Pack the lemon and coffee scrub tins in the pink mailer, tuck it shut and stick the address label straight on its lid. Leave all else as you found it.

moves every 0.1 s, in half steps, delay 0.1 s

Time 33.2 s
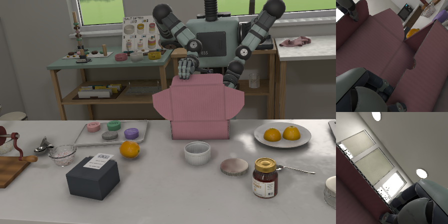C523 R506607576483547413491412454000t513534604i515544605m504544605r490544602e486559670 L534650596480593469551537578000t514470603i518456605m504461604r489462602e603562649

R498508510509502496500t500506498i501497499m500498499r500499499 Lt499496499i500504499m500501500
R499508518514502496500t500499500i499500500m500501500r500501500 Lt501500500i499500500m500499500
R501514517i499501500 Lt500500499i499499500r500499500
R498522512m500501500r500501500 Lt500500499m500499500r500498500
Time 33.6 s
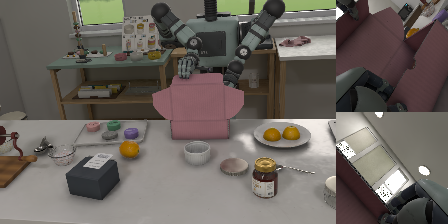C523 R506607578484551416490414450001t513532605i515545605m504546605r490545602e484558670 L535650596480593469551537578001t514471604i518455606m503460604r489461602e603562649

R499528507t500500499i500500499 Lt500501500i500500499m500499500
R498532505t500498499i500502499m500502499r500502500 Lt499503500i500498499m500497500r500496500
R497534503t500495499i500505499m500505499r500506499 Lt499507500i500491499m500490500r500492500
R496538502t500491500i501509499m500508499r500512500 L501494502t499510501i500486499m500486501r500488500
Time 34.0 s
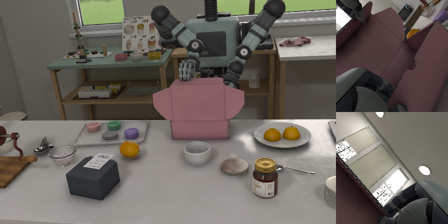C523 R506611580484551416490414450010t513528605i515550606m504551606r489549603e484561669 L535650596480593468551537578005t514473603i518453605m503458604r489458602e603562649

R496538500t500488499i502512498m500510498r501511499 L510470502t499511501i500487500m500485501r500486500
R497538497t500489499i503513498m500511498r500511499 L522444500502500504500t499507501m500489501
R496536495t500494500i503510499m500507499r500505500 L534440492508494514500t499502501i500498501r500491501
R496532495t500498501 L544450486515486524500t500499500
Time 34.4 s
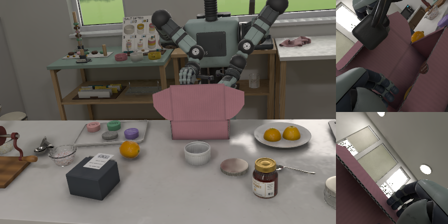C523 R506618579484552416490414449037t513516604i517565604m504567604r490563602e484565666 L538642596478593469549538578031t513484605i518439605m503441605r489444602e607558652

R497524497i501501501m500498500 L550458479518484527500
R498514501t500501500i500496501m500495500 L549460477519484529500
R499494507i499494501m500493500 L548460480517482530500
R499476513i499493501m500492500 L548460480516482528500
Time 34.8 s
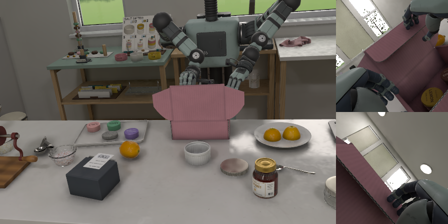C523 R506621579484552416490414449040t512516604i519568605m504569604r490563603e485568665 L547633592462590478531535588030t513482605i518440606m503440605r489439602e620558656

R499462513i499494501m500493500 L545460479516484528500
R496456515504500498500 L540462476519484529500
R478450540508498488500i499497500m500496500 L532462469519484529500
R461446562512498477500m500500501 L525462461516482528500
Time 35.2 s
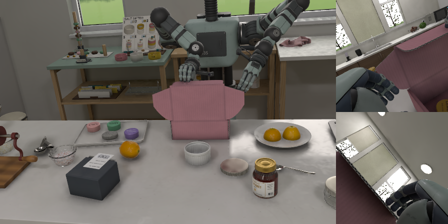C523 R506613582485554417489416448033t513516604i518562606m504562604r490563603e483563668 L556625586446582484513527595030t513482604i518440606m503440605r489439602e631560661

R453458557513498470500i500499500 L511462450516482528500
R455474537514496466500i500501499m500502500 L501462436517484530500
R454484520516494465500i501502500 L493466423519484529500
R453486511517494464500 L488468416519482529500
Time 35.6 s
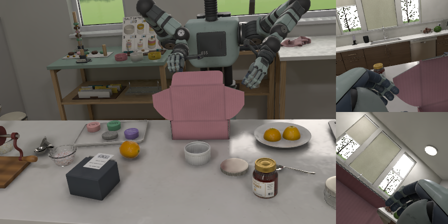C523 R497605592500563423472426439033t512516604i517561605m504562605r490563603e468552680 L558616574431571486496515599030t513482604i518440606m503440605r489439602e632562659

R453488511517496464500i500501500 L483468418517482530500
R453488511516496465500 L482470427516484528500
R455488506514494466500 L490480456510490518500
R456492499514494466500
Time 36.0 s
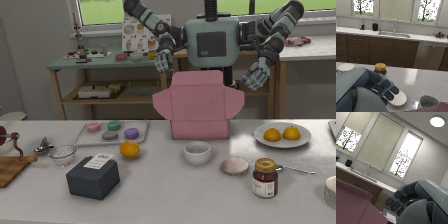C523 R488603594520570431457443430034t512516604i517562605m504563605r490563603e452551692 L554610557420558486482500598030t513482604i518440606m503440605r489439602e623567651

R457496492516496465500 L501496502
R460500482516496465500
R463506468516496465500
R465512454516496465500
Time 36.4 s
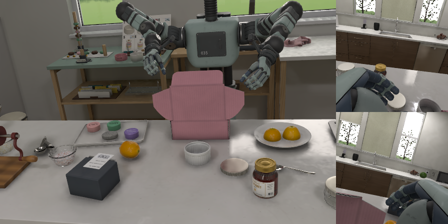C523 R480603591541569441448464423034t512516604i517562605m504563605r490563603e442556698 L554609556419557485481500598030t513482604i518440606m503440605r489439602e622568650

R468516444516494465500
R472518440516494465500
R474520439516496465500
R478520444515496468500
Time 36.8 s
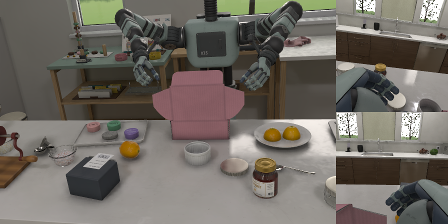C523 R473606578560563451445489418034t512516604i517562605m504563605r490563603e440564692 L553610556420557485481500598030t513482604i518440606m503440605r489439602e621568650

R488510466508498479500
R496502491
hold
hold
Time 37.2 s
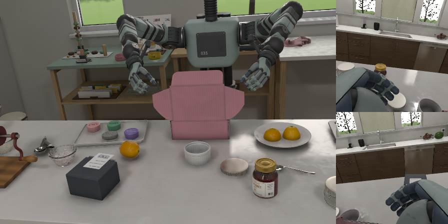C523 R471609572569557455445500416034t512516604i517562605m504563605r490563603e442569685 L553610556420557485481500598030t513482604i518440606m503440605r489439602e622568650

hold
hold
R502500499 L500500500
L503500501
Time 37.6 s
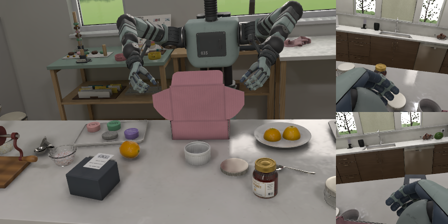C523 R471608572568557455445500417034t512516604i517562605m504563605r490563603e442569685 L554610556420557485481500598030t513482604i518440606m503440605r489439602e622568650

hold
R502498504
hold
hold
R511518489500496500500t500503500i500497500m500497500r500496500 L489516505500496500500t500499500i500501500r500502500
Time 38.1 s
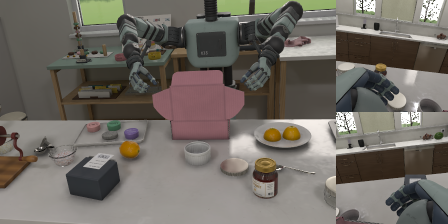C523 R471608572568557455445500417034t512516604i517562605m504563605r490563603e443569685 L554610556420557485481500598030t513482604i518440606m503440605r489439602e622568650

R521534478500492500500t500504500i500496500m500496500r500495500 L478534505500494500500t500493499i500504499m500501500
R522536480t500504500i500496500m500496500 L477538503500496500500t500498500i500502500e487522484
R518530490i500499500m499500500 L482530503500498500500t500497500i500502500r500501500
R517526499t501509498i500496499m500498499 L486526508t501490498i500506499m500503499
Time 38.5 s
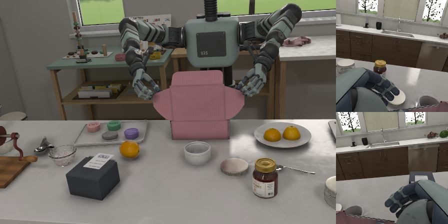C523 R475615568570557457448500415026t513520604i517558605m504559605r490559603e445573681 L550616556420557483479500598025t513479604i518442605m503441605r489441602e620570649

R517524504t500501500i500499500m500498500 L487522510t500499500i500501500m500501500
R510514504t500505499i500497500 L492514506t500503500i500499500m500501500
Rt499497501i500501501m500501501
Rm500500501 Li500498500
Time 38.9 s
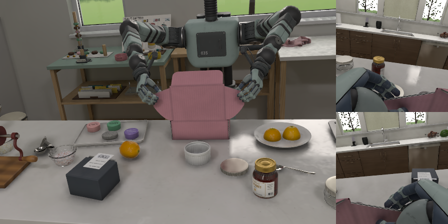C523 R478619568570557457448500415020t513524603i517556605m503558605r490558603e446575679 L548620557420557482478500598022t513477604i518444605m503442605r489442602e619572647

hold
Rm500499500
Rt500499500
L502498504
R502496504 L502496506
hold
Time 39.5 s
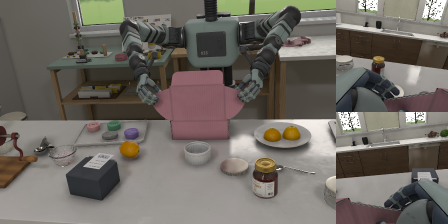C523 R478619568570557457448500415024t512521604i517557606m503558605r490558603e446575679 L548620557420557482478500598024t513479604i518442605m503442605r489442602e619572647

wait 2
R499498503t500501500i500497500m500498500r500497500 Li500501500m500501500r500502500
Rt500505500i500494500m500495500r500494500 Lt500496500i500504500m500504500r500506500
Ri500494500m500495500
Rt500504500i500494500m500495500r500494500 Li500504500m500504500r500506500
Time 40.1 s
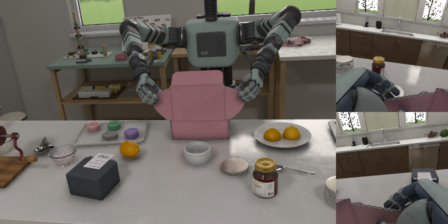C523 R478619568570557457448500415020t512522604i517555606m503556605r490555603e446574679 L548620557420557482478500598022t513479604i518444605m503443605r489444602e619572647

Rt500504500i500494500m500495500r500494500 Lt500497500i500504500m500504500r500506500
Rt500504500i500493500m500495500r500494500 Li500504500m500504500r500506500
Rt500504500i500493500m500494500r500494499 Lt500497500i500504500m500504500r500506500
Rt500501500i500494499m500494500r500499499 Lt499497500i500505500m500504500r500506499
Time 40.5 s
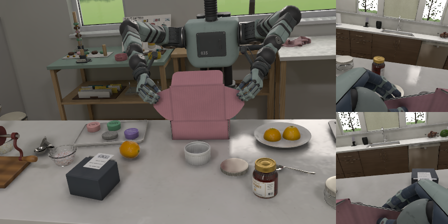C523 R478619568570557457448500415008t512527604i517547606m503549606r490548603e446574679 L548620557420557482478500598013t513475604i518449605m503449605r489451603e619572647

Rt500499500m500494500 Lt499497500i500505500m500504500r500502499
Rt501506499i500497499m500500499r500498499 Lt500501500i500505500m500504500
Rt501511497i500495498m500500498r500498499 Li500505500m500505500
Rt502516495i499493497m500498498 Li500504500m500505500
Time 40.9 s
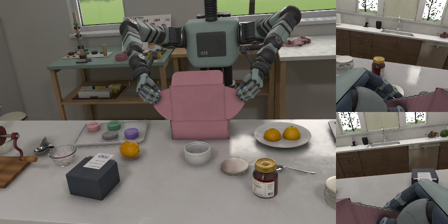C523 R478619568570557457448500415002t512528605i517541605m503544606r489548602e446575679 L548620557420557482478500598007t513473604i518454605m503453605r489454602e619572647

Rt501514495m500497498r501498499 Lt500495499i500502499m500500499
Ri499492497m500496498 Lt501489498i499504498m500500499r501502499
L499498503t501484496i499506497m500502499
Lm500503499
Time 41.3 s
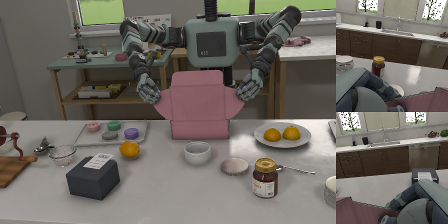C523 R478619568570557457448500415000t512531604i517541605m503544605r490548602e446575679 L548620557420557482478500598002t513472604i517459605m503456604r489454602e619572647

Rm501497499 Li500506497m500504498r500503499
Li500507497
Lm501504498
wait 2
R502498510500514500500 L500498511500486500500
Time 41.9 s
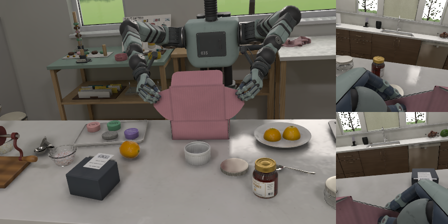C523 R478619568570557457448500415000t512530604i517541605m504543605r490547602e446575679 L548620557420557483479500598000t513470604i518459604m504456605r489453602e619572647

R505500517500528500500 L499498518500472500500
R507498521498536501500 L499498522500464500500
R509500520500538500500 L496500521500464500500
R510500518500536500500 L493500520503464501500i499505498r501505498
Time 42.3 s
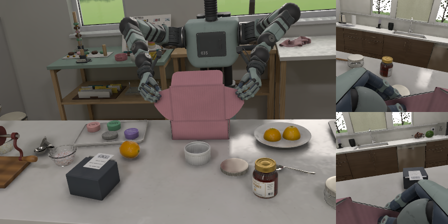C523 R478619570562557446434500425000t512530604i517541605m504544605r490547602e446571681 L548620559424558469462500593000t512470604i518459604m504456605r489453603e618568649

R513500516500536500500t503514495m500498499 L493500520503462501500
R513498516500538500500 L492500521502462499500
R515498515500538500500 L489502520500462500500
R517498514500534500500 L489502520501466502500
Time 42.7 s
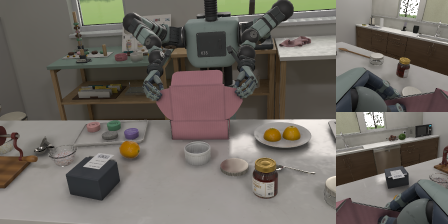C523 R479619573545557432416500445000t512530604i517541605m504544605r490547602e451567679 L548620562436558450439500579000t512470604i517459604m504456605r489452603e610564648

R517498514500530500500e546504470 L487502521503470501500
R518500512500524500500 L486502519503476501500t503488496
R517500510500516500500 L486502517502484499500
R514498507500508500500 L490502513500492500500
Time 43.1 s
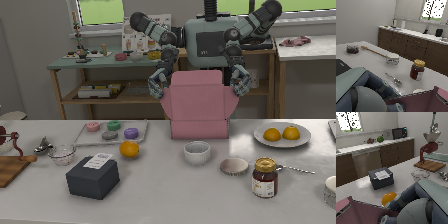C523 R482619575529557423406500465000t512530604i517541605m504544605r490547602e460566673 L546620565448557437423500564000t513470604i517459605m504456605r489453602e598564648

L494502507501496502500
Ri500491496m500499500
R505498502500500500500
hold
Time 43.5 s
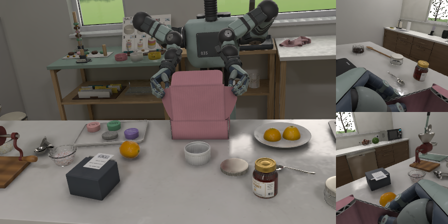C523 R483619576526557422405500468000t513531604i518541605m504544605r490546602e463566672 L545620566451557435420501561000t513469604i517459605m504456605r490455602e595564647

hold
R513498505500504500500t501511496i497492497 L491502508502496499500
R521498508500508500500t501510497i497493497 L483502516502492499500t501490497r500502499
R527500508499508498500t501508497 L479502518501492502500t501491497i500505498m500503499
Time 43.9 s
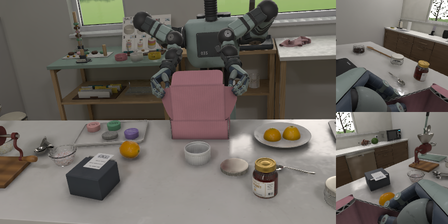C523 R483619576524557422405499470000t513531604i519542605m504544605r490547602e464566672 L545620567452558434420501559000t513469604i517458605m504457604r490455602e594564648

R529500507501508497500t501507498m499499499r499500500 L478504514501492502500t500492497i500505498
R530500505m499500500 L475504513t500493497i500505498m500502499r500499500
R531500502i500494497m500499499 L474502511t500494498i499504498
R526502500 L476504510m500501500
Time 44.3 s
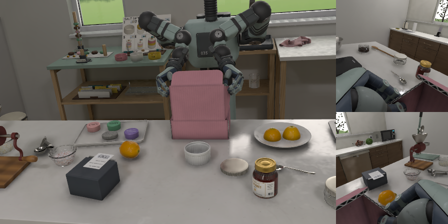C523 R488619578520557420403500475000t513530604i517541605m503543605r489546601e470566669 L541620569455557431416501555000t514469604i518457605m504458604r490456601e588564648

R525502502 L479504511
R522506510500498500500 L486508517
R518512521t499509497 L492514523t498494498i500507498
R515516526 L497520529m500501499e492494506
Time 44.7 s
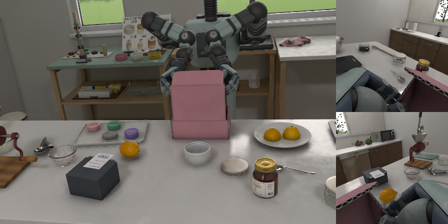C523 R491619579519557420403499476001t514529605i517543605m504542604r489546601e473566668 L538620571456557431416501554001t515469604i517454606m504457605r490455601e584564648

R516520528t498508497e504498500 L499524533e485486511
R514524529e512490502 L498528531e482488510
R514528529e518488501 L499532529e486498504
R513532525e519492498 L500534526t498495498e486500504
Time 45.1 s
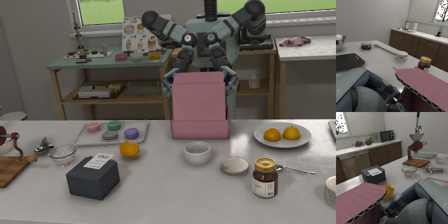C523 R492622584519556420403499476001t513529604i517543606m504542604r489546601e473565669 L539623578456557430416501554001t514470604i519453606m504457604r490455601e582562650

R512536523e512500497 L499536524e483498505
R507536521504496498500 L500536522504504500500e488502503
R505536517504494498500 L501536517503506501500
R502534514502492499500 L502532514503508501500
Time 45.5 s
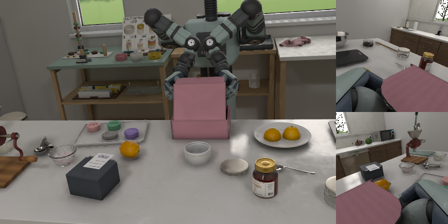C523 R493628590520557420403499475002t513528604i517542605m504542604r489546601e475564669 L540629583455557431416501555002t514471604i518454606m504458604r490455601e579561651

R501532513502490499500 L503530512503510501500
R502530510502492499500 L504530509502508499500
R501528508504494498500 L503526507502506499500
R502520506 L501518506
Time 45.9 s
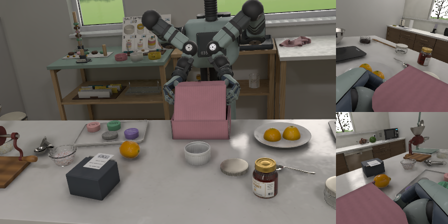C523 R493634593524556421405499470002t513527604i517541605m504542604r489546601e473565669 L541635585452557433419501559002t513471604i518454606m504458604r490455601e581563650

hold
R504506500502498499500 L496504502503502501500
hold
hold
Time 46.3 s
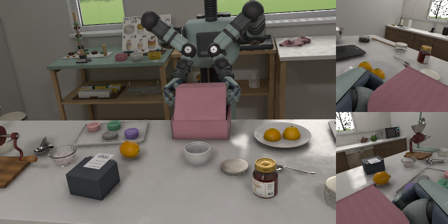C523 R493635593525557422405499469002t512527604i517541605m504542604r489546601e472566669 L542637586451557434420501560002t513471604i518454606m504458604r490455601e581563650

Rt499508498i500496499
Rt500503500i500499500 Lt500495499
Rt500499500i500501500 Lr500499501
Rm500501500r500501500
Rt500499499m500502500r500502500 Lt500495499
Ri500502500r500502500 Lr500501500
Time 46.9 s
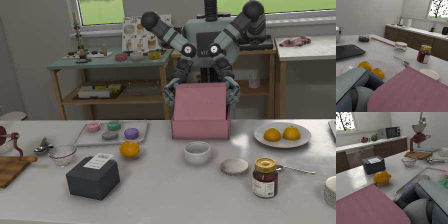C523 R493636593526557422405500469005t513525605i517542605m504543604r489547601e472566669 L542637586451557434420500560003t513472605i518455606m504458604r490454602e581563650

Rt500498500i500504501m500504500r500504500 Lm500499501
Rt500494500i500513501m500509501r500507500 Lt500495499
Rt500490500i500519499m500512501r500510501
Rt500490500i500523496m500513501r500511501
